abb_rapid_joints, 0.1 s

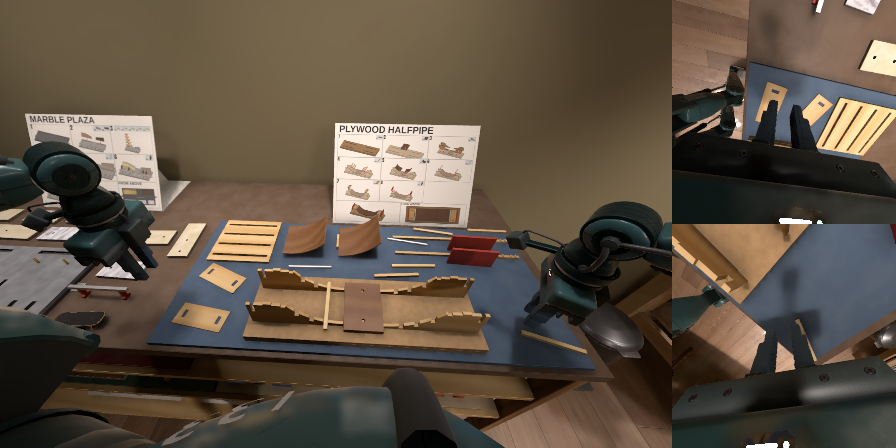R joints 97 59 -109 111 -91 77 -20, 420 -269 962, -1 0 -100, 95 -32 -1, 20. L joints 61 101 -65 122 93 -84 -57, 302 444 1013, 0 0 -100, 98 19 0, 18. Torso joints 448. Base. Head 15 41. Camera 111 21 1383, 73 19 -66, 25 -97 0
T_ROB_R: MoveAbsJ [97.5,59.0,-109.2,111.1,-90.7,77.2,-19.5], vmax, fine, tool0;
T_ROB_R: g_MoveTo 19.7;
T_ROB_L: MoveAbsJ [61.5,100.9,-65.4,121.6,92.9,-84.4,-57.4], vmax, fine, tool0;
T_ROB_L: g_MoveTo 18.0;
Set_torso [447.7];
Set_base [0.0,0.0,0.0];
Set_head [14.6,41.5];

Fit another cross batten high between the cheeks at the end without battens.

T_ROB_R: MoveAbsJ [94.3,63.9,-110.7,107.1,-93.4,74.0,-35.9], vmax, fine, tool0;
T_ROB_L: MoveAbsJ [61.4,100.9,-65.4,121.6,92.9,-84.4,-57.3], vmax, fine, tool0;
Set_base [-0.2,0.0,0.0];
